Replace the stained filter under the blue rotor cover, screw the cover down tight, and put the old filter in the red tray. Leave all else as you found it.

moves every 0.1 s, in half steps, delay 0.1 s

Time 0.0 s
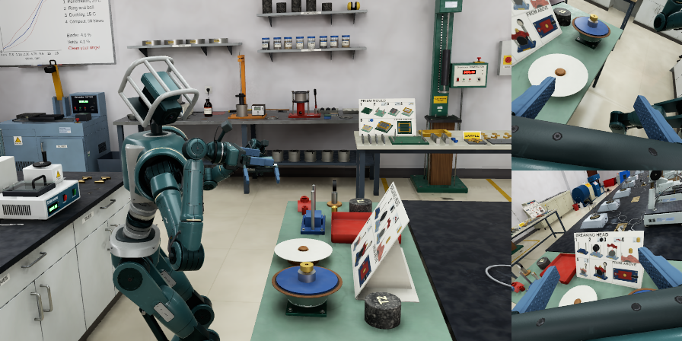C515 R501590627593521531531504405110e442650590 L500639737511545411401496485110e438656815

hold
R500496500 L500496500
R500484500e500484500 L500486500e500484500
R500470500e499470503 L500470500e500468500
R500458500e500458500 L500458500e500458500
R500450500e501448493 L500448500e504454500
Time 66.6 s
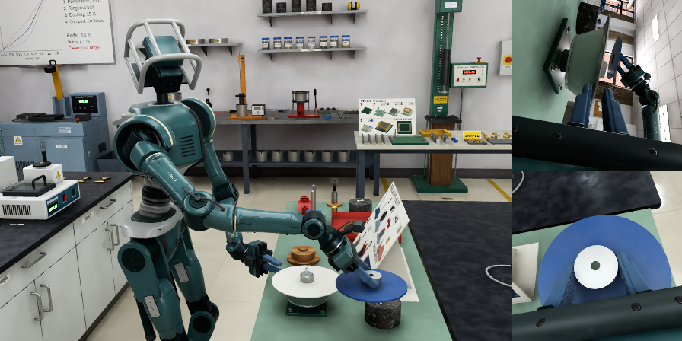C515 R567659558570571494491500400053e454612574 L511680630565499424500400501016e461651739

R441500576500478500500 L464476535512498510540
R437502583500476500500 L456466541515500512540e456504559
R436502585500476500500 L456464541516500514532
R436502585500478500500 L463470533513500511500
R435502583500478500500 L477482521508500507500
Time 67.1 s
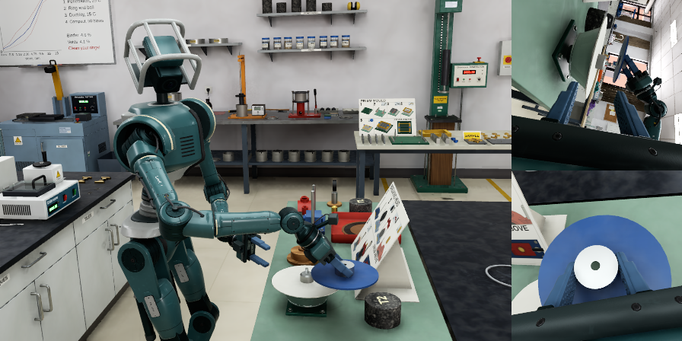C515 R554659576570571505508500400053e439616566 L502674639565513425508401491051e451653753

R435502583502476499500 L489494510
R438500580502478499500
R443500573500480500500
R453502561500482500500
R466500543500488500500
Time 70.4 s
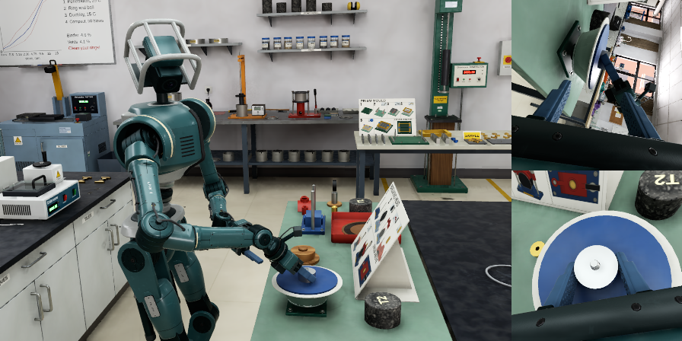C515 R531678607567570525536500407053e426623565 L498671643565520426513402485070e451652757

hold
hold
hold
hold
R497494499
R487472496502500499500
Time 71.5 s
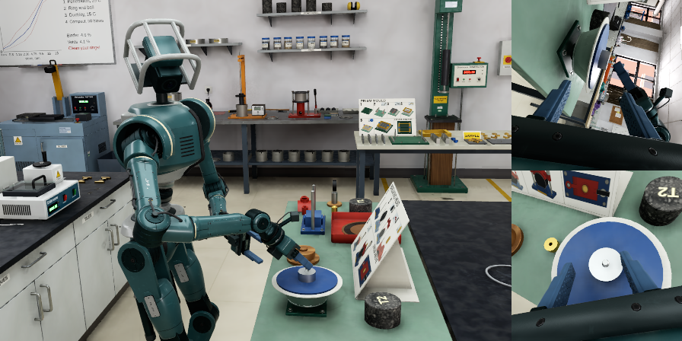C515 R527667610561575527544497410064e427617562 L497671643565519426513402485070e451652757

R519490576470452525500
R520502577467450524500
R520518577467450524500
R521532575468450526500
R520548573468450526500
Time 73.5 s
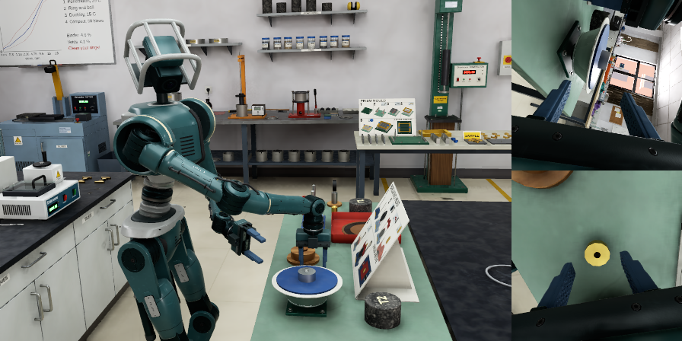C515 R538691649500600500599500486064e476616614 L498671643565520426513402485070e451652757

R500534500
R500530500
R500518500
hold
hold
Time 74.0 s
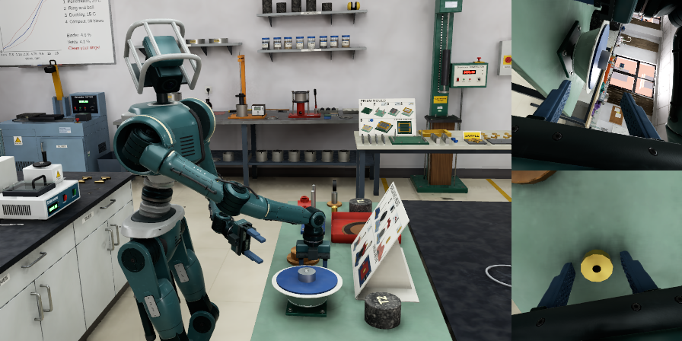C515 R539701649500600500599500486064e475619620 L498671643565520426513402485070e451652757

R500500500500500500460
R500500500500500500460
R500500500500500500460
R500500500500500500460
R500500500500500500460
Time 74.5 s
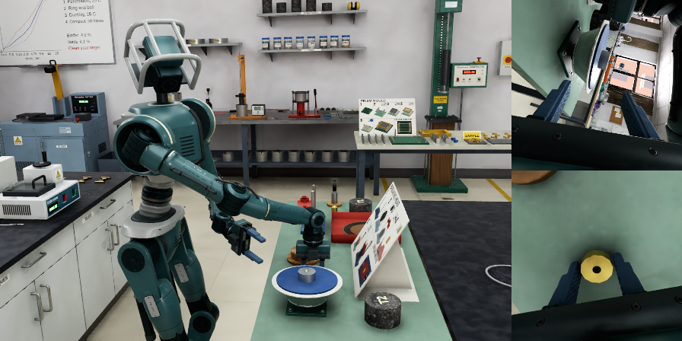C515 R539701649500600500599500486045e475619620 L498671643565520426513402485070e451652757

R500500500500500500490
R500500500500500500490
R500500500500500500490
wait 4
R500472500
R500444500
R501416497
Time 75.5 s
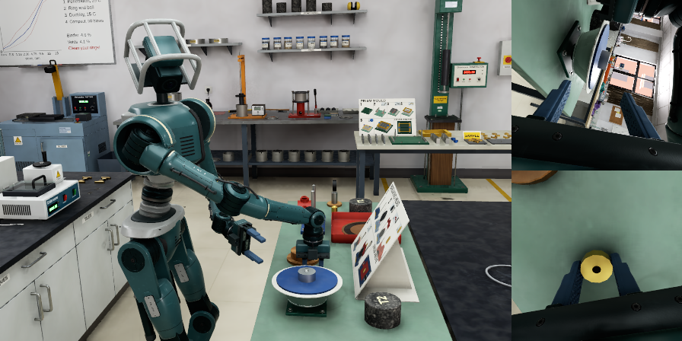C515 R538701649500600500599500486039e475618618 L498671643565520426513402485070e451652757

R500402496501498502500
R498398488501486502500
R495404478500474500500
R492422468500466500500
R491436462501460502500
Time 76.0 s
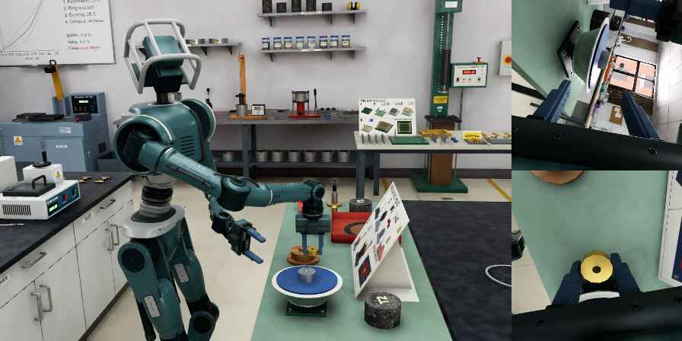C515 R538675646500600500600500496039e477609604 L498671643565519426513402485070e451652757

R491446453501452502500
R490452447500446500500
R488462443500440500500
R488470443500438500500
R488482443500440500500e479490459
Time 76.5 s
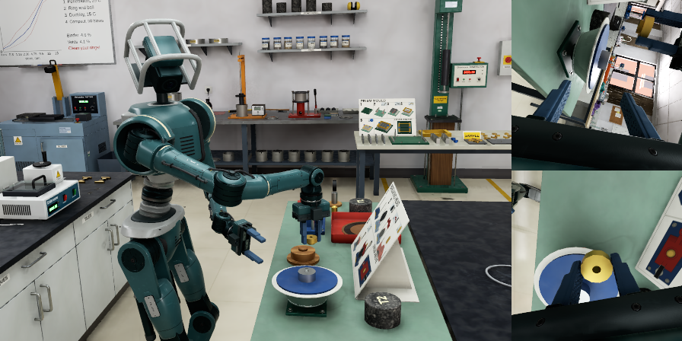C515 R535661633500600501591500541039e474602590 L498671643565519426513402485070e451652757

R488490443500440500500e478494462
R487502441500438500500
R488510443500440500500
R489518445500442500500
R489522449500446500500
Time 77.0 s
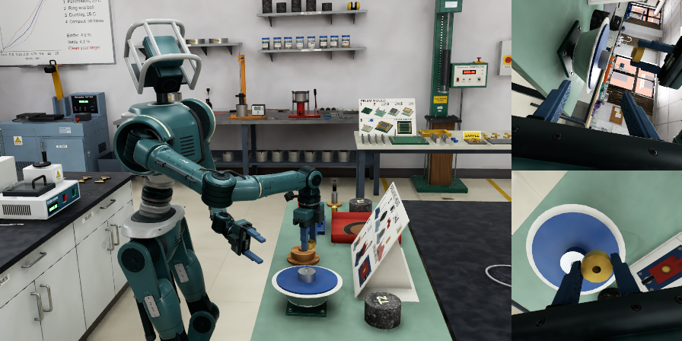C515 R532660618499600500555500583039e467600580 L497671643565520426513402485070e451652757

R490520455499452498500
R493516465499462498500
R496510475500472500500
R496508484500482500500
R497504490500490500500
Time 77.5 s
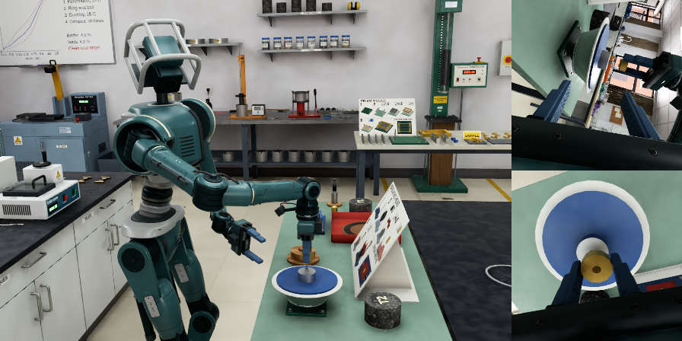C515 R530665607500600500518500598039e463600575 L498671643565520426513402485070e451652757

hold
hold
hold
R503510501
R503520501
R501522502
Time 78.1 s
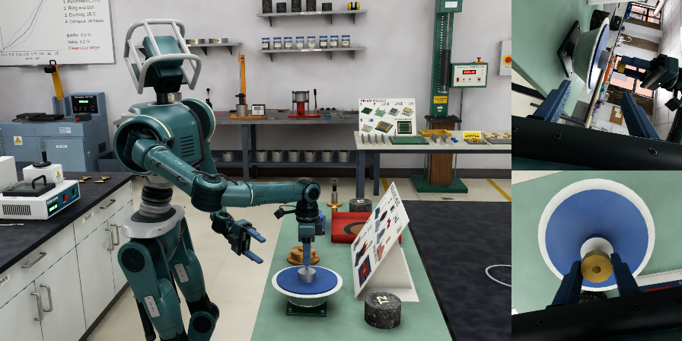C515 R529666606500600500514500599039e462600574 L498671643565520426513402485070e451652757

R500516500
R502514499
R500512500500508500500
R500512500500546500500
R503510501500586500500
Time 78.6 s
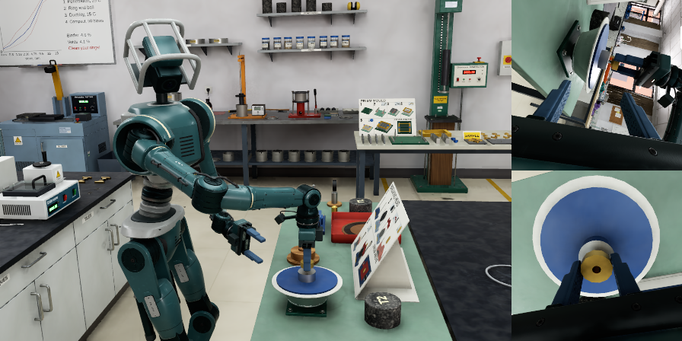C515 R529670606499600500516500599039e463602576 L497671643565519426513402485070e451652757

R503504501500606500500
R503504501500610500500
R503504501500610500500 L502500499
R504504503500610500500
R504504503498612501500
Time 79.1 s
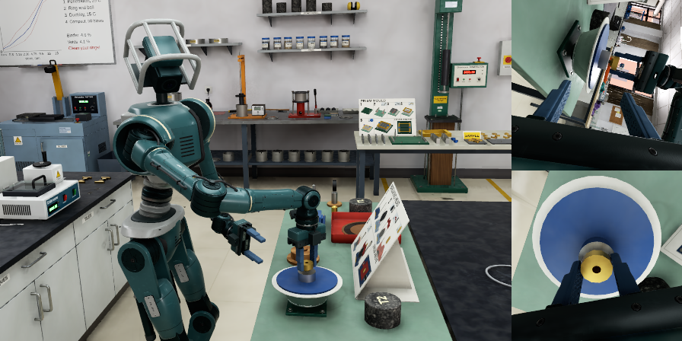C515 R529671606500600500587500549039e462604576 L497671643565519426513402485070e451652757

R505504502499612503500
R505504502501610502500
R505504502500612500500
R505504502500612500500
R505504502500610500500
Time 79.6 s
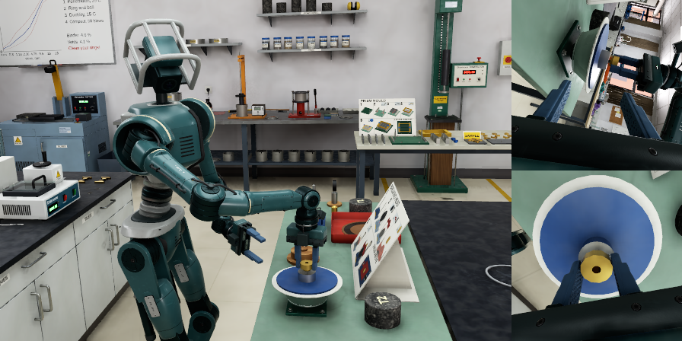C515 R529671606500600500587500451039e461607576 L497671643565519426513402485070e451652757

R505504502500610500500e498520510
R505504502500612500500
R507504501500612500500
R507504501500612500500
R507504501500610500500
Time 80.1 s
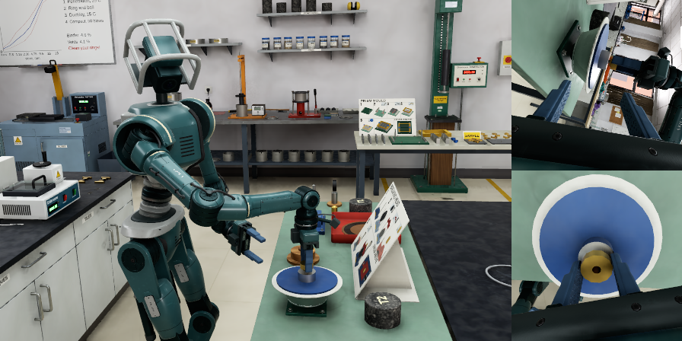C515 R529671606500600500504500400039e460611578 L497671642565519426513402485070e451652757

R507504501500610500500
R507504501499612498500
R507504501499612498500
R507504501500612500500
R506504499500610500500
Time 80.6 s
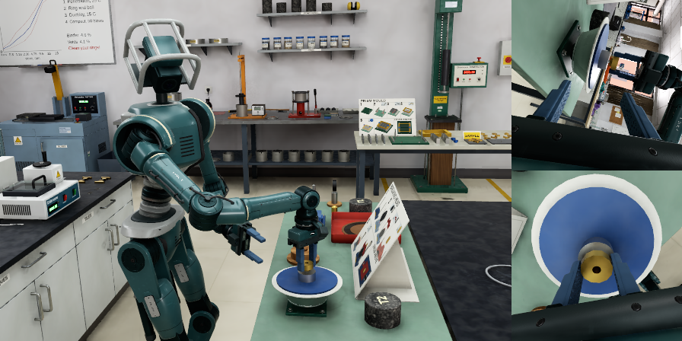C515 R529671606500600500417500444039e459615580 L497671643565519426513402485070e451652757

R506504499500612500500
R506504499498612501500e499524519
R506504499498612501500
R506504499500604500500
R506504499500566500500
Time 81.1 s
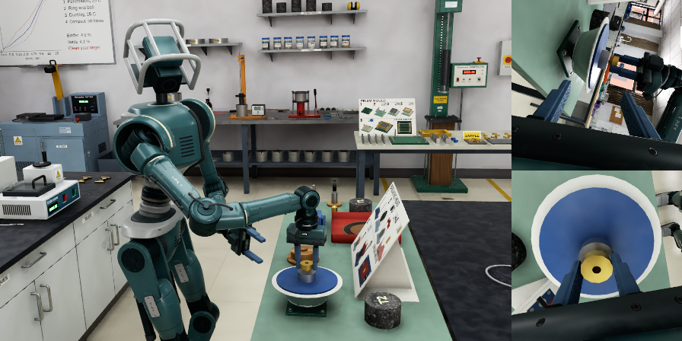C515 R529671606500600499409500541039e458620583 L497671643565519426513402485070e451652757

R504504500500526500500
hold
hold
R502500499
hold
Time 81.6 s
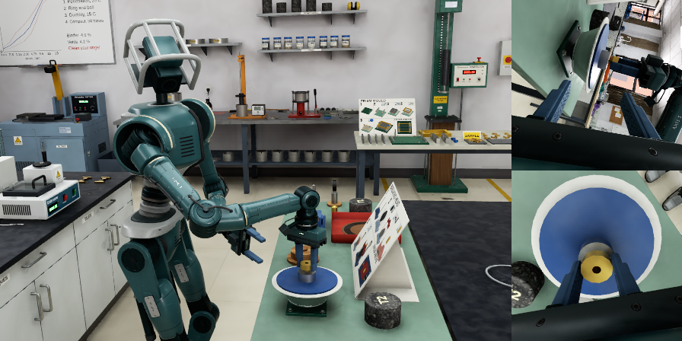C515 R529671606500600499425500566039e458621584 L497671643565519426513402485070e451652757

hold
hold
R500500500
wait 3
R500500500500492500510
R503502501500456500500
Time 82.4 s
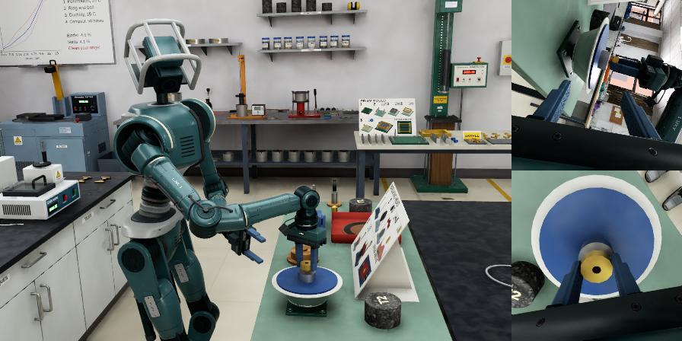C515 R529671606500600499424500565040e457622584 L498671642565520426513402485070e451652757

R504504500500418500500
R504502498502400499500
R502500499502398499500
R500500500500396500500
R500500500499396498500
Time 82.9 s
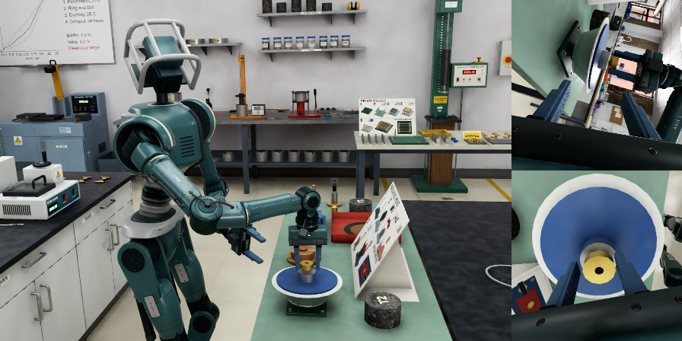C515 R530672606500600500400500493049e459618582 L498671642565520426513402485070e451652757

R500500500501396497500
R498500501500396500500
R498500501500396500500
R500500500500394500500
R500500500500394500500
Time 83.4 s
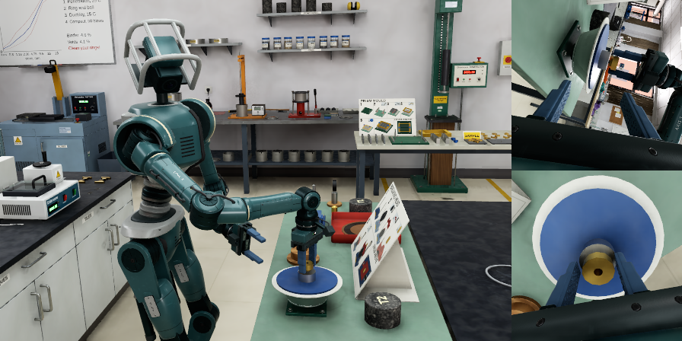C515 R529672606500600500441500419049e459614579 L498671642565520426513402485070e451652757

R500500500502396499500
R500500500502396499500
R500500500500396500500
R500500500499396498500
R500500500502396499500
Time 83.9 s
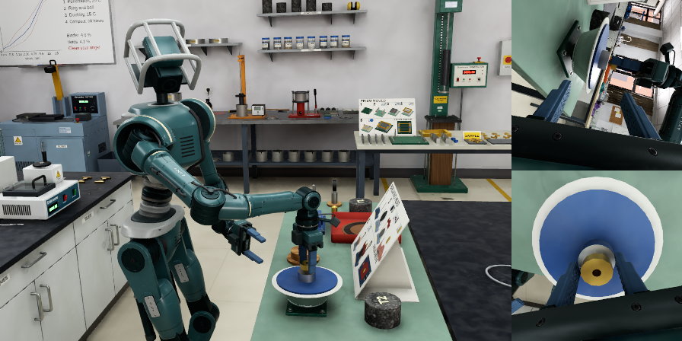C515 R530671606500600500534500406049e460610578 L498671642565520426513402485070e451652757

R500500500502394499500
R500498500500394500500
R498500501500394500500
R500500500500396500500
R499500498502396499500
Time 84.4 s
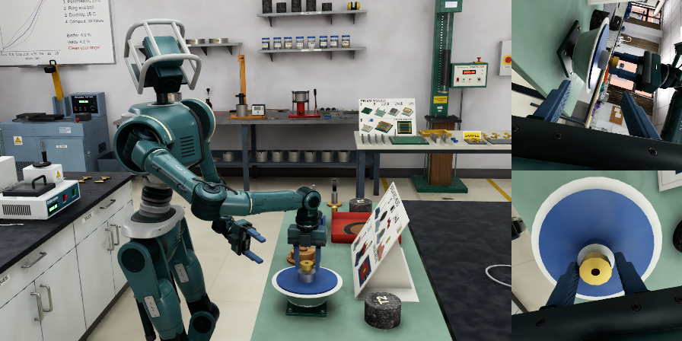C515 R529671606499600500599501485049e461606577 L498671642565519426513402485070e451652757

R500500500502396499500
R500500500500396500500
R500500500499396498500
R500500500502396499500
R500500500500396500500
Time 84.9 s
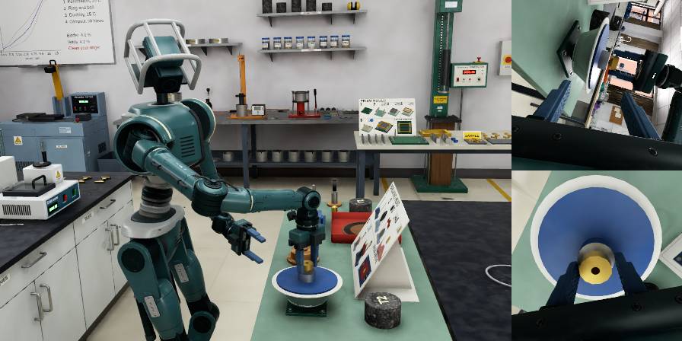C515 R529671606500600500569500573049e462604576 L498671643565519426513402485070e451652757

R500500500500394500500
R500500500500402500500
R500500500500438500500
hold
R500500500
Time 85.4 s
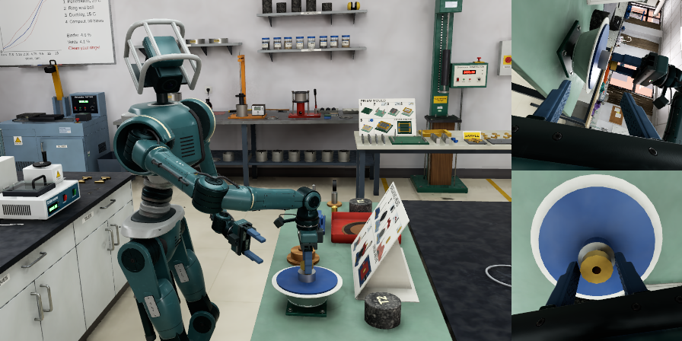C515 R529671606500600500499500600049e463602576 L498671642565520426513402485070e451652757

hold
R500500500500504500460
R500500500500520500460
R500500500500540500460
R500500500500570500490
R500500500500596500490
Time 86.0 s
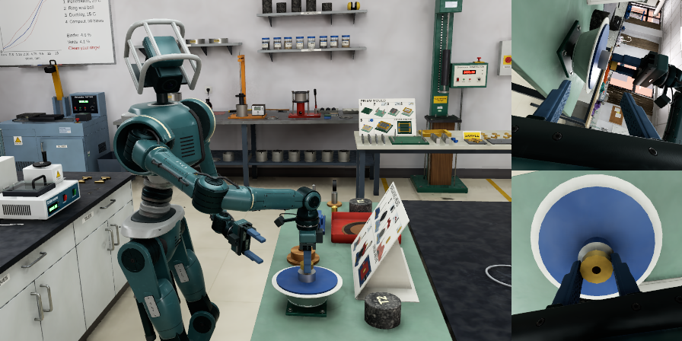C515 R529671606500600500509500600039e463602576 L498671642565520426513402485070e451652757

R500500500500608500490
R501500502500610500500
R501500502500610500500e495516503
R501500502500610500500
R502500504501610502500
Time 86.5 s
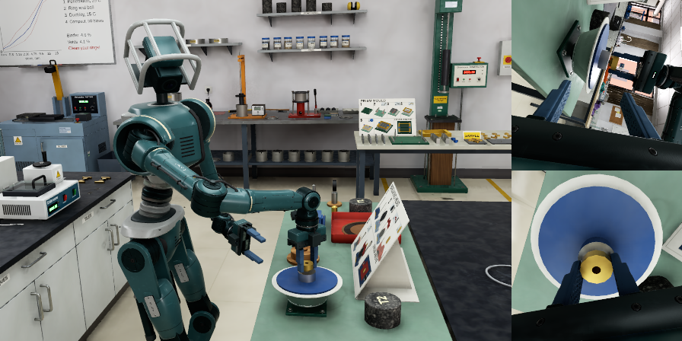C515 R529671606500600500584500554039e461605576 L498671642565520426513402485070e451652757

R502500504501608502500
R504500503501608502500
R504500503500610500500
R504500503500610500500
R504500503500610500500
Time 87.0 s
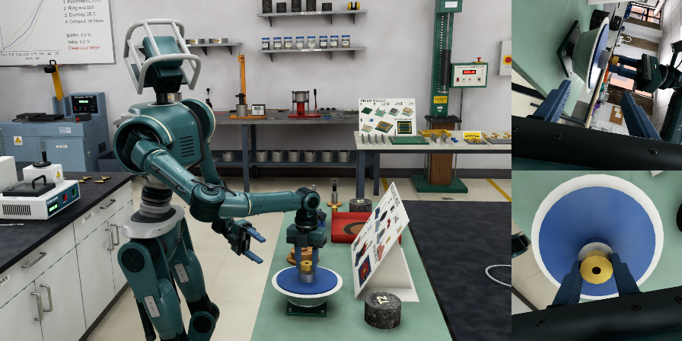C515 R529672606500600500586500448038e460608576 L497671642565519426513402485070e451652757

R505500502500608500500
R505500502500608500500
R505500502500610500500
R505500502500610500500
R505500502500610500500
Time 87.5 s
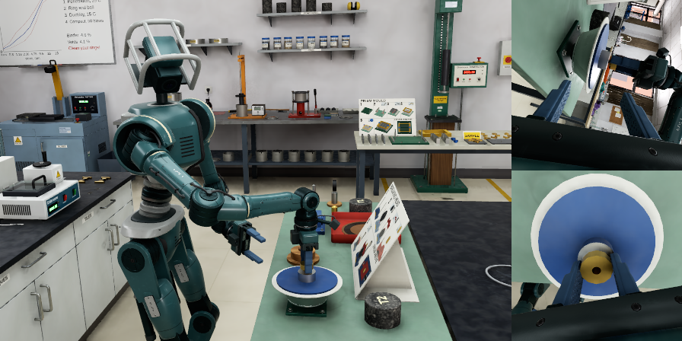C515 R529672606500600500512500401038e460611577 L497671642565519426513402485070e451652757

R506500499500610500500e498520513
R506500499500610500500
R506500499500610500500
R506500499500608500500
R506500499501610502500
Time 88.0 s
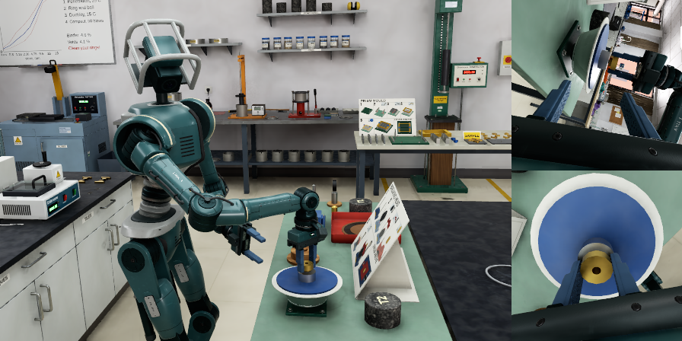C515 R529672606501600500416500445038e458616580 L497671643565519426513402485070e451652757

R504500498501610502500
R504500498501610502500
R504500498499610503500
R504500498499602503500
R504498498501566502500
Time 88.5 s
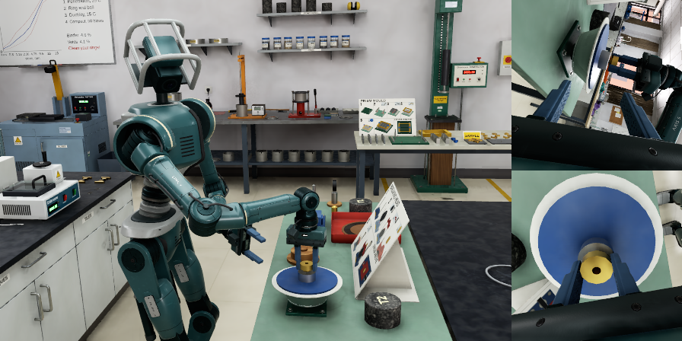C515 R529672606501600500409501542038e458620583 L497671642565519426513402485070e451652757

hold
hold
hold
R500500500500500500500
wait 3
R502500499500456500511
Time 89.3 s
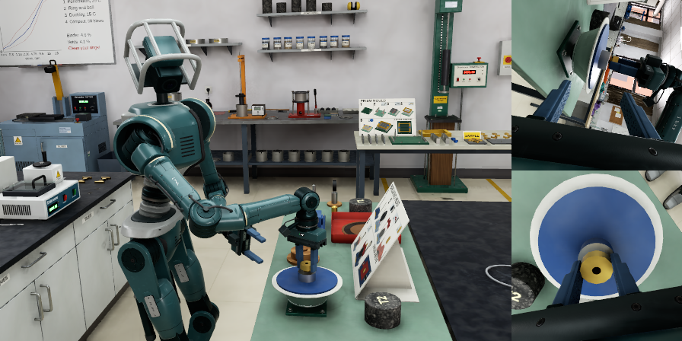C515 R529672606500600499425501567038e457621584 L498671642565519426513402485070e451652757

R504498498500412500500
R502498499500396500500
R500500500500396500500
R500500500500396500500
R500500500502394499500
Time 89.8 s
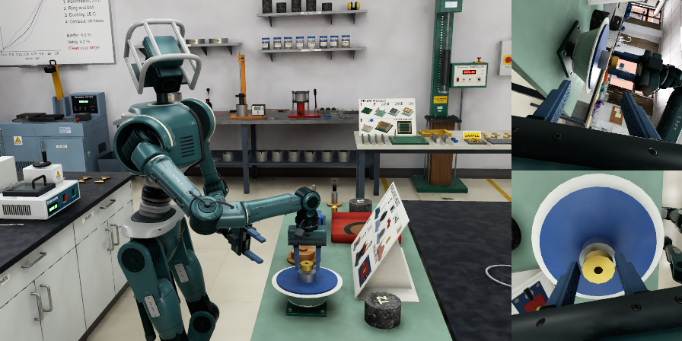C515 R529672606500600499401500513049e458617581 L498671642565520426513402485070e451652757

R500500500502394499500
R500498500500396500500
R500500500499396498500
R500500500500394500500
R500500500500396500500
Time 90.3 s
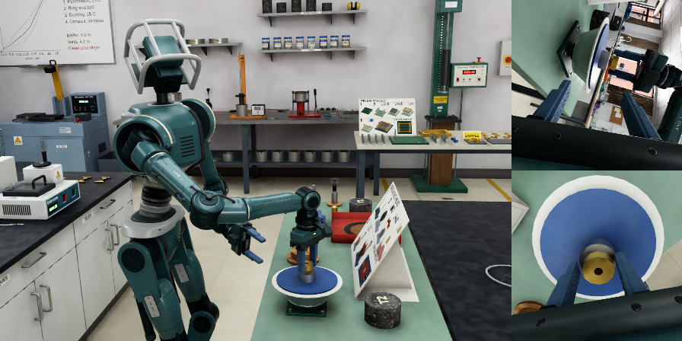C515 R530672606500600500434500425049e459613579 L498671642565520426513402485070e451652757

R501498502502396499500
R498500501502396499500
R500500500500394500500
R500500500499396498500
R500500500502396499500
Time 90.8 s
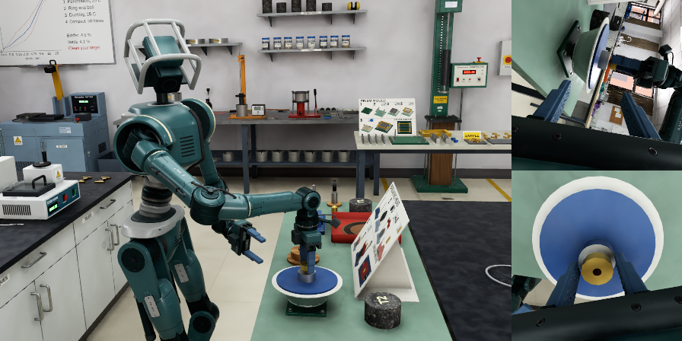C515 R529672606500600500534500406049e461609577 L498671642565520426513402485070e451652757

R499498498502396499500
R500498500500396500500
R500500500500394500500
R500500500500394500500
R500500500502396499500
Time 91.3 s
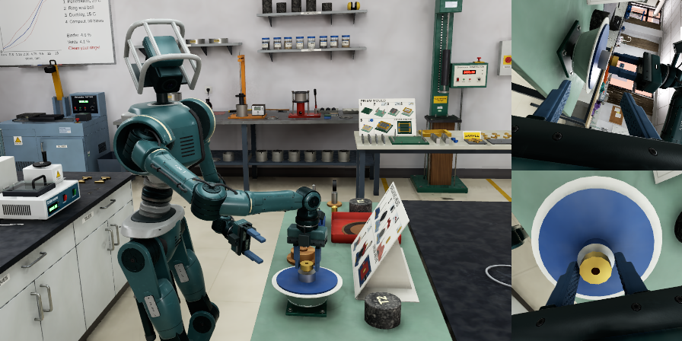C515 R529671606500600500594500466049e461606576 L498671642565520426513402485070e451652757

R500500500502396499500
R500500500500396500500
R500500500499394498500
R500500500502396499500
R500500500500396500500
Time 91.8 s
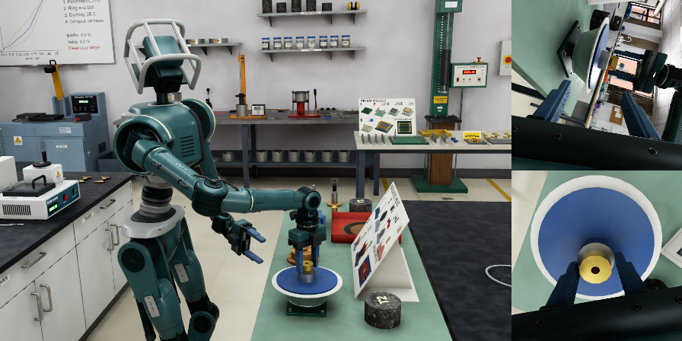C515 R529671606499600500581501559049e462603576 L498671642565520426513402485070e451652757

R500500500500396500500
R500500500500402500500
R500498500500438500500
hold
R500500500
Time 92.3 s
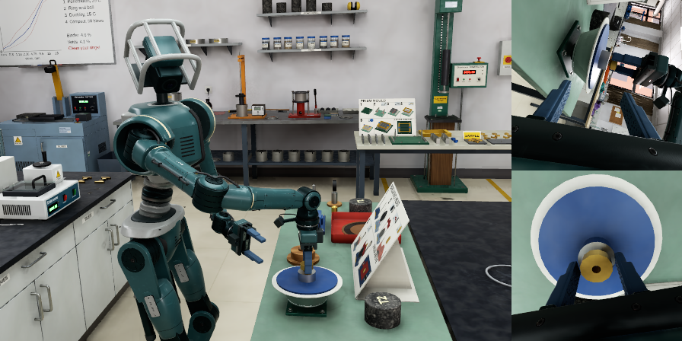C515 R529671606500600500500500600049e463601576 L498671642565520426513402485070e451652757

R500500500500500500500
R500500500
R500500500500504500460
R500500500500520500460
R500500500500540500460
R500500500500570500461
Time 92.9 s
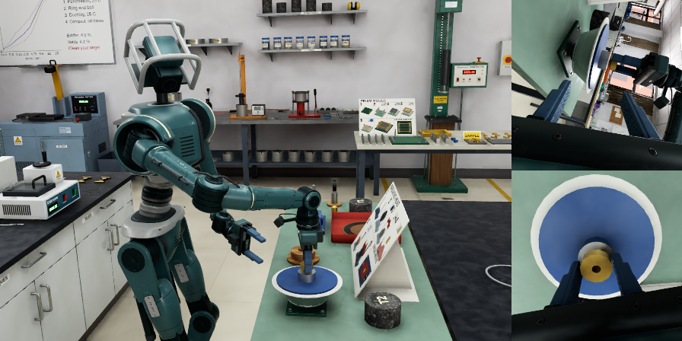C515 R529671606500600499505501600039e463601576 L498671642565520426513402485070e451652757

R500500500500596500500
R500500500500608500500
R501500502500610500500
R501500502500610500500
R501500502500610500500
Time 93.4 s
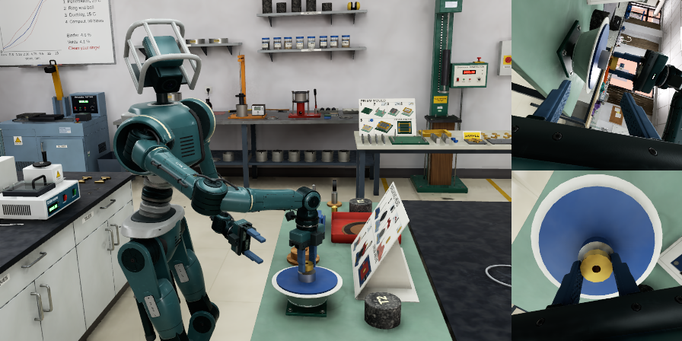C515 R529671606500600500571500571039e462603576 L498671642565520426513402485070e451652757

R502500504501610502500
R502500504501608502500e497518506
R502500504500608500500
R504500503498608501500
R505500504501610502500
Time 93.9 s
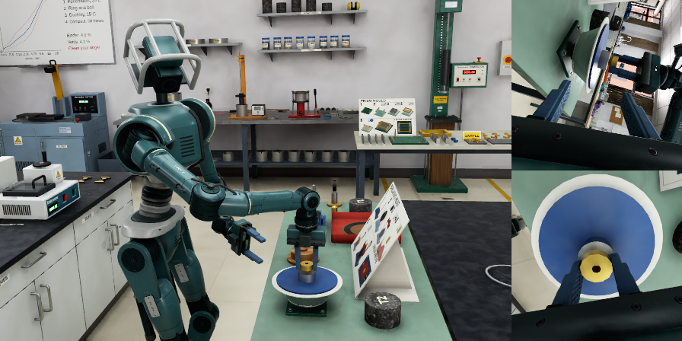C515 R529671605500600500595500468039e460607576 L497671642565520426513402485070e451652757

R505500502501610502500
R505500502500610500500
R505500502500610500500
R505500502500610500500
R505500502500610500500
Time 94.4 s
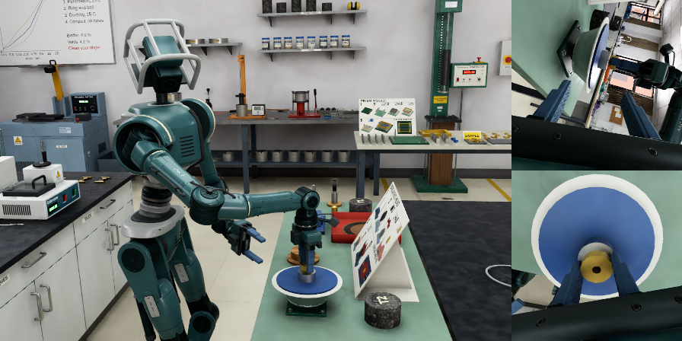C515 R529671606500600500522500403038e460610577 L497671642565519426513402485070e451652757

R504500500500610500500
R504500500500610500500
R504500500500610500500
R504500500500610500500
R504500500500610500500
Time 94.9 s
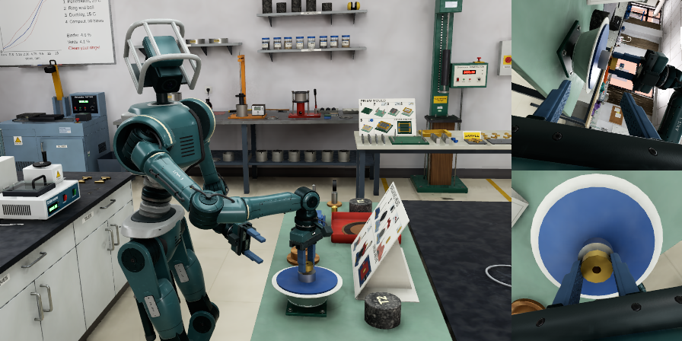C515 R529671606500600500429500429038e459613579 L497671643565519426513402485070e451652757

R504500500500610500500
R504500500500608500500e497522515
R504500500500610500500
R504500500500610500500
R504500500501602502500
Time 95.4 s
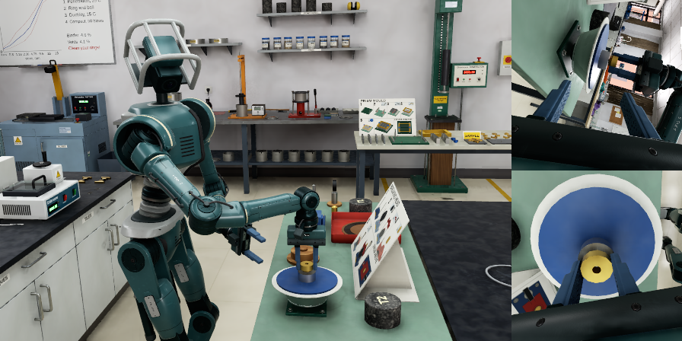C515 R529672606500600500403501523038e458618582 L498671642565519426513402485070e451652757

R504500500501566502500
hold
hold
hold
R500500500500500500500
hold
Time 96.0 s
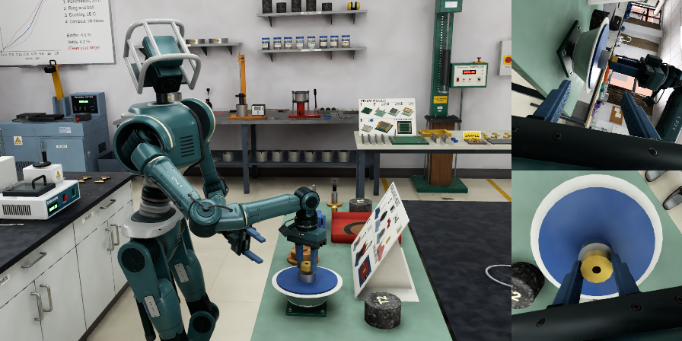C515 R529672606500600499425501566038e458621583 L497671642565519426513402485070e451652757

hold
hold
R503500501500456500511
R504500500500412500500
R504500498500396500500
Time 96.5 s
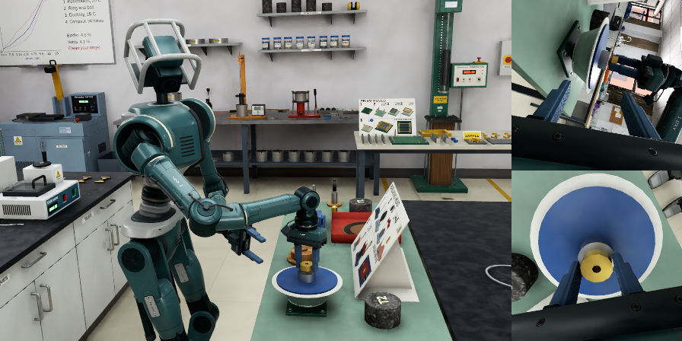C515 R529672606500600500413501549048e458620583 L498671642565520426513402485070e451652757

R500500500500396500500
R499500498500396500500
R500500500500396500500
R500500500502394499500
R500500500502396499500
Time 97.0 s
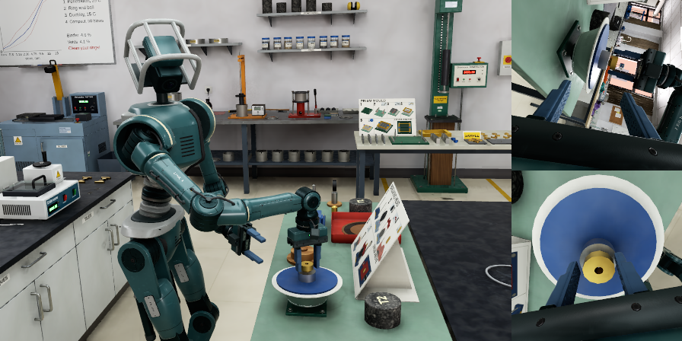C515 R530672606500600500410500455049e459615580 L498671642565520426513402485070e451652757

R500500500499396498500
R500500500499396498500
R498500501500396500500
R500500500500394500500
R500500500502394499500
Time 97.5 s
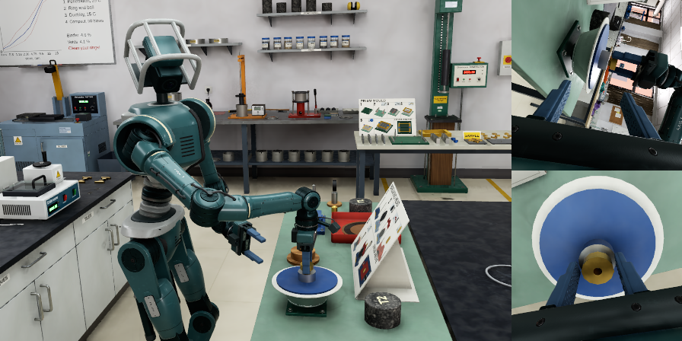C515 R529672606500600500486500401049e460611578 L498671642565519426513402485070e451652757

R500500500502394499500
R500500500500396500500
R500500500500396500500
R500500500500396500500
R499500498500396500500
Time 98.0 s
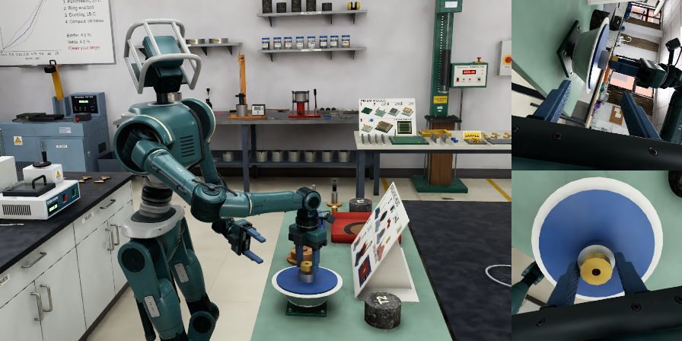C515 R530672606500600500567500426049e461608577 L498671642565520426513402485070e451652757

R500500500502394499500
R500500500502394499500
R500500500500394500500
R500500500500396500500
R500500500502396499500
